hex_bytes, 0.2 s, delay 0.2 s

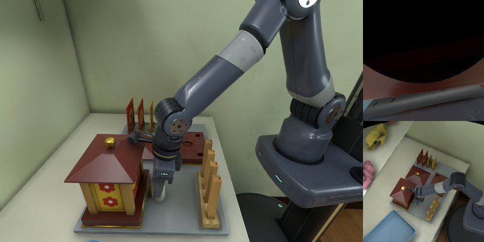R -51 418 353, -18 98 -1, -9 0 100, 37. Base. Camera 477, 2 50 86, 100 -4 0

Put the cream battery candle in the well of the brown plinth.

80E8087C2800800800FF0800800800
